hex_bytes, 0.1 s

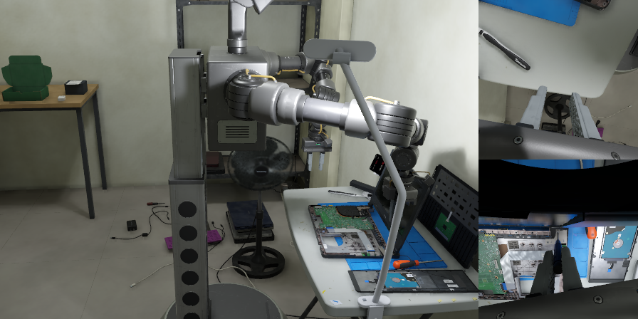R 481 672 1240, -2 100 0, 25 0 -97, 11. L 309 688 1701, 0 100 0, -100 0 -9, 33. Base. Camera 803, 0 36 93, 100 -1 0

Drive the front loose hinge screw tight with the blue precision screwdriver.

7F47F07F97E282F5A9FF6800800800800800800B2F800800800
